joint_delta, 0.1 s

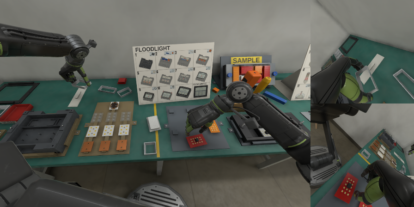R joints 55 39 -53 108 98 -88 -53, 370 -94 56, 0 0 -100, -42 91 0, 27, tips 15 17 124, 15 75 125, 6 44 74, -10 40 66, -21 39 60. L joints -45 132 24 89 84 -76 114, 496 493 126, 0 0 -100, -11 -99 0, 74, tips 15 -3 125, 23 -92 126, 6 -92 125, -10 -43 56, -22 -42 51. Torso joints 344. Base. Head 12 48. Camera 100 17 507, 65 14 -75, 21 -98 0

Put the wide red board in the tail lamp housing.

R500500499500499501499500t500500500i500500500m500500500r500501500l500501499 L584450481567467481454486t500490500i500503500m500508500r500501500l501501501 B500500500
